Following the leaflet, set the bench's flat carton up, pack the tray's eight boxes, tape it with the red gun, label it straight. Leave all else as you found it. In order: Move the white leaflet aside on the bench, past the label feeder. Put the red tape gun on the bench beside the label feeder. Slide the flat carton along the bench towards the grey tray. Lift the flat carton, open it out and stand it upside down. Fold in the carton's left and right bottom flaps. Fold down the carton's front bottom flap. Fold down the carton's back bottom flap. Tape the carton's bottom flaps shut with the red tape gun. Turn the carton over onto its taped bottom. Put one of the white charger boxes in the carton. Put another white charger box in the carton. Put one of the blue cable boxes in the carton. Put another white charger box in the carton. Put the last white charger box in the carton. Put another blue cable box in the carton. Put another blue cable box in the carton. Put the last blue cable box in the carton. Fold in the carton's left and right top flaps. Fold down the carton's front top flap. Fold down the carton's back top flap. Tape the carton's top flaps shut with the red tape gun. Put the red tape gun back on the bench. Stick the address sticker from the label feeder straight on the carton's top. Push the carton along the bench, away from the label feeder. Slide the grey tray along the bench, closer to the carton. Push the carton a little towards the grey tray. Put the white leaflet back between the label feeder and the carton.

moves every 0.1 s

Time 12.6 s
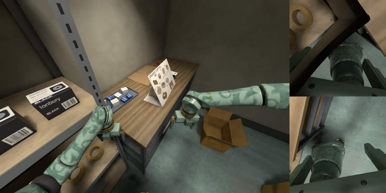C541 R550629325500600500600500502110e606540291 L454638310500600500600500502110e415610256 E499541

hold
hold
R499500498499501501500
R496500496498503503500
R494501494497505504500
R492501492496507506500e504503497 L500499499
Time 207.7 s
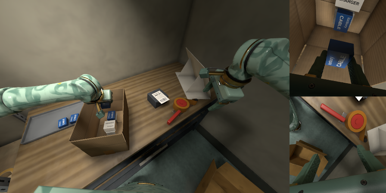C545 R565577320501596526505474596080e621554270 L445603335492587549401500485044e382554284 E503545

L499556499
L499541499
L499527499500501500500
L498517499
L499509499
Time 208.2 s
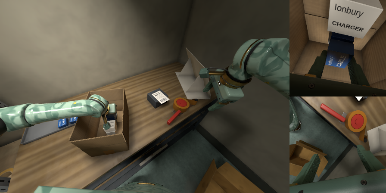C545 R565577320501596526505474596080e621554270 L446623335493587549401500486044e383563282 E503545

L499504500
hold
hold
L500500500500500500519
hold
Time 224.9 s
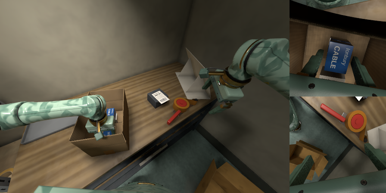C545 R565577320501596526505474596110e621554270 L451625297502599486401500486060e382560282 E503545

R495499505499503500500 L500484499
R491499510498505501500 L500468500
R487500513497507501500 L500450500
R486500514497508501500 L501438499
R486499515497508502500 L501433499500499500500
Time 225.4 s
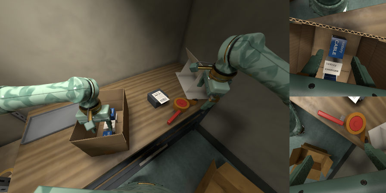C545 R560577326503598521516479596110e616552277 L451602297502599487401500486060e380549283 E503545

R486499515497508502500 L503435500500495499500
R485499515497508501500 L508440502500489498500
R485499515497508501500 L513457505500481497500
R485499515497508502500 L517480507501474497500
R485499515497508502500 L517496507501470496500
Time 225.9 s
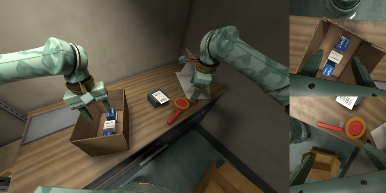C545 R552577334503599514531486594110e607548286 L457581300510599491411505456060e382534285 E503545

R486499515498507501500 L515501506501468496500
R485499516498507501500 L512501505501467497500
R485499515497508501500 L510500503501468498500
R485499515497508502500e479499513 L509500503500468499500
R486500515497508502500 L509500503499469499500
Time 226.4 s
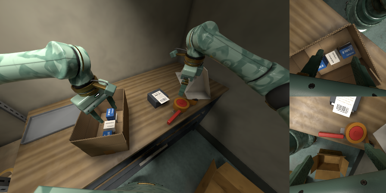C545 R544577343502600508544492589110e597546293 L463581302516599500451508413060e383531286 E503545

R486500515497508501500 L510500502498469500500
R485499515498508501500 L511499502498469502500
R485499515498508501500 L514499503498468504500
R486499516497508501500 L518499505498468505500
R488499514498507501500 L520500505498472505500
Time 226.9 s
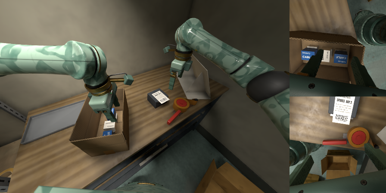C545 R536576351501600501557499582110e584543299 L470581305508600504506504400060e392523292 E503545

R490499510499505501500 L518500505499479505500
R493499506499503501500 L513499503500487504500
L506498501500494502500
hold
R500499499501500500500
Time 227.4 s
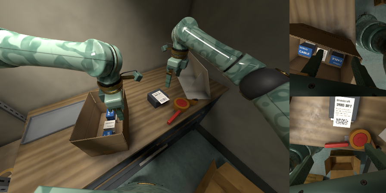C545 R533576353500600500560500580110e579542300 L474581306503600504523503403060e401518297 E503545

hold
hold
B500499503
B500497510
B500494521
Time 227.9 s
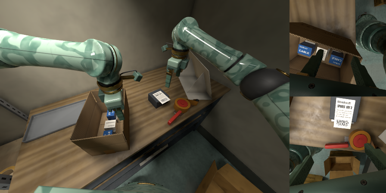C545 R533576353500600500560500580110e580542299 L474581306503600504522503403060e401518297 E503545

B501491533
B501489545
B501486554
B501484562
B501482570
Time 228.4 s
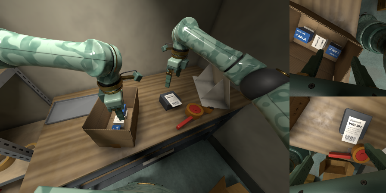C545 R533576353500600500560500580110e581542298 L474581306503600504522503403060e402518299 E503545

B502480575
B502479579
B502479580
B502479580
B502479578
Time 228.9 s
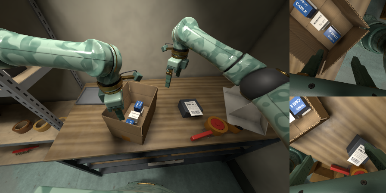C545 R533576353500600500560500580110e581542298 L474581306503600504522503403060e402518300 E503545

B502480574
B501482568
B501484562
B501486553
B501489543
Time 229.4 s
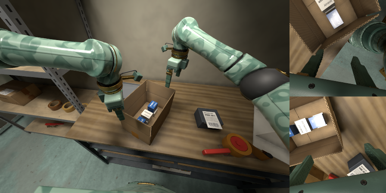C545 R533576353500600500560500580110e580542299 L474581306503600504522503403060e402518298 E503545

B500492532
B500495520
hold
hold
hold
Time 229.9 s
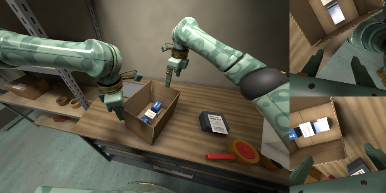C545 R533576353500600500560500580110e580542300 L474581306503600504522503403060e401518297 E503545

R498509500 L503521483499499491460 B500500500
R496519500500499500500 L509541470498499485460
R494524500 L522548475499499496460
R495523501 L533541490501500510480
R500526501 L530525501502500511500
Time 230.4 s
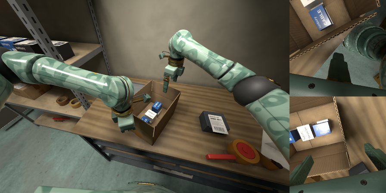C545 R531587354500600500560500580110e578548300 L485600297505600504523502403000e409529303 E503545

R501529498 L517509505
R493526491 L506500507
R487521486 L504499508
R488512484 L508500512501500499500
R490504484 L513500515503500498500
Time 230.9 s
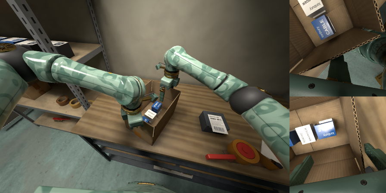C545 R527598348500600500560500580110e579556298 L489601303504600505524504403000e417529306 E503545

R490499485500499500500 L514501517506500495500
R489499485 L513503517509500493500
R487501484e500505499 L512507518510494491500
R486504483 L512511517509486490500
R486507482 L511514515508479487500
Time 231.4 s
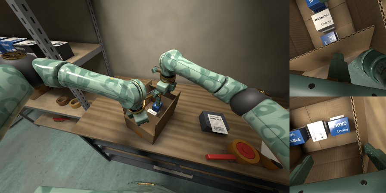C545 R522598340501600501559499581110e580557298 L496604311516597521537514408000e417534306 E503545

R485510481 L508517513507475485500
R485515482499500501500 L505518510505473484500e493527498
R487518483 L503518506503474484500e492531496
R489522486 L501517504502477485500e492529495
R491524488 L500515501501480487500
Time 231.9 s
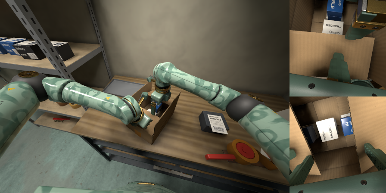C545 R516608333500600501559499580110e579563297 L499612316529588539576504435000e413547305 E503545

R493525491 L499513499499488492500
R496523494 L499510499
R498519497
R500514499 L498499498
R500509500 L494474497495500500500
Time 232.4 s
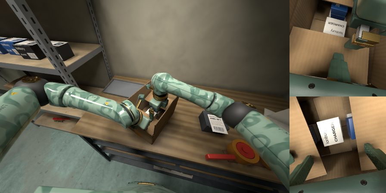C545 R515616331500600500559500581110e578569295 L498614315530587539580499441000e412552304 E503545

L491452497491500499500
L493461498
L498485499497500500500
hold
hold
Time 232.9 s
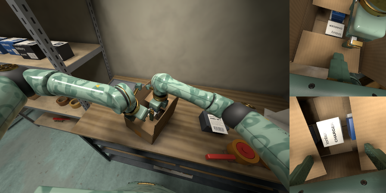C545 R515617331500600500559500581110e578570294 L496601315531589533580494441000e408541304 E503545

L491473501494501499500
L482449505488502498500
L472445514483502495500
L464457524480503493500
L458474534478504491500
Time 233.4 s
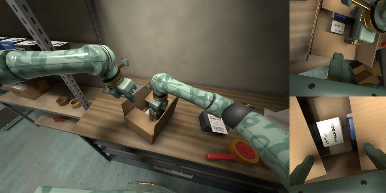C545 R515617331500600500559500581110e578570295 L485582321537592511578476442000e395531296 E503545

L456489540479504489500
L458504544478505489500
L466516544478505489500
L487535537480506491500
L507548525484506494500e545538525
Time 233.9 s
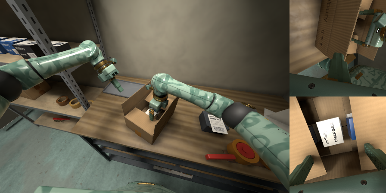C545 R515617331500600500559500581110e578570294 L469589343553579469563439453000e397542298 E503545

L528543504488505496500e541542517
L541528485493503498500e526531507
L536514480
L524507484
L518506487
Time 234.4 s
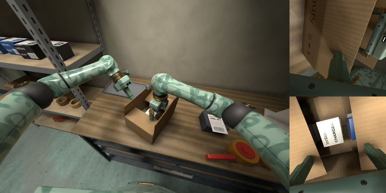C545 R515617331500600500559500581110e578570295 L484600338554574461560433456000e409555303 E503545

L518509487
L518513487
L516515489
L513516492
L510517493
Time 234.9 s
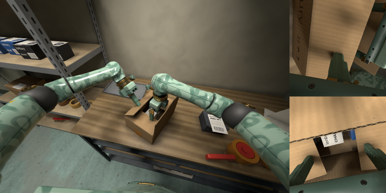C545 R515617331500600500559500581110e578570295 L491605333554574460559433456000e411558302 E503545

L508517495
L506517496
L504515498
L502513499
L501511500
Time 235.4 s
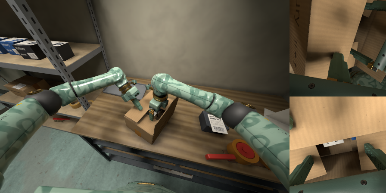C545 R515617331500600500559500581110e578570295 L493611331554574460559433456000e412562302 E503545

L501509500
L501507501
hold
hold
L500502501
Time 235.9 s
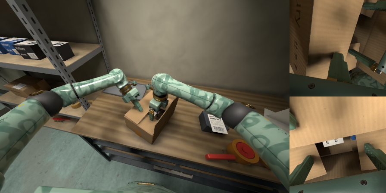C545 R515617331500600500559500581110e578570295 L493613331554574460559433456000e413563302 E503545

R500497499500500500460
R500475500500500500460
R502453501499497500460e503470510 L500503501
R505445502499488500485e504465510
R507450502500477500500e504471507
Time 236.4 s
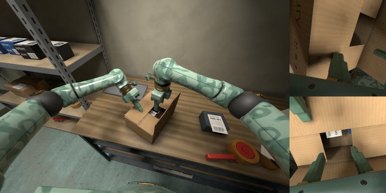C545 R516599331500600500549500587055e580560298 L493613331554574460559433456000e413563302 E503545

R509460502500471500500e504479504
R509469502499469500500e503485502
R510474503499468499500e503489501
R512476503500467499500e506486501
R515481503500468500500e511485499
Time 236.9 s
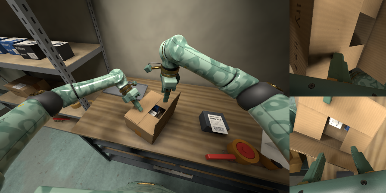C545 R521583332500600500493500600055e582551299 L493613331554574460559433456000e413563302 E503545

R518485503499468500500e513486497
R522491504500468500500e516491495
R525498505500469499500e518497493
R529505505500469499500e520502491
R529513505500469500500
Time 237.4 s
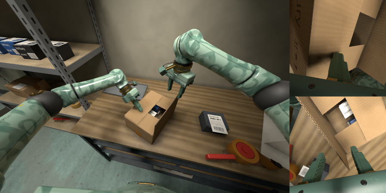C545 R534582335500600500439500579055e591548296 L493613331554574460559433456000e413563302 E503545

R522531503500471500500
R511545503499476499500
R493536510500486499500
R479518517
R475506518
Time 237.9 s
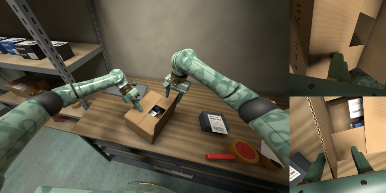C545 R534597339500600500419500559055e588563294 L493613331554574460559433456000e413563302 E503545

R478503516
R480505515
R481509514e474509505
R481513513
R482517512
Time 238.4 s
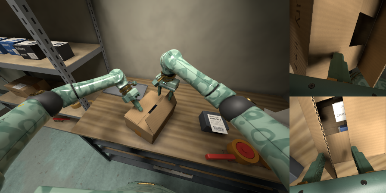C545 R524601347501600500419501559056e575565298 L493613331554574460560433456000e413563302 E503545

R485520510
R487522508
R490524506
R493524505
R496521502
